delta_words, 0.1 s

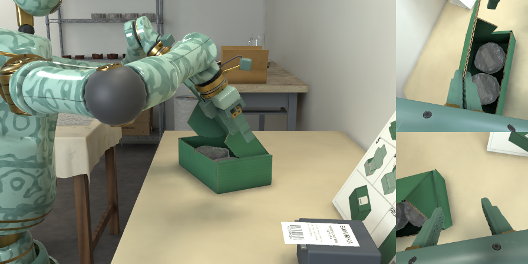R 95 250 972, 49 84 22, 40 1 -91, 61. L 0 178 1156, 73 67 -14, -68 67 -30, 2. Base. Camera 418, 0 25 97, 100 0 0

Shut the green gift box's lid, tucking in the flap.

R right 47 down 22 away 7 tipnear 5 tipleft 12 open 21 L left 7 down 14 near 2 tipaway 6 tipright 13 close 2 B500500500
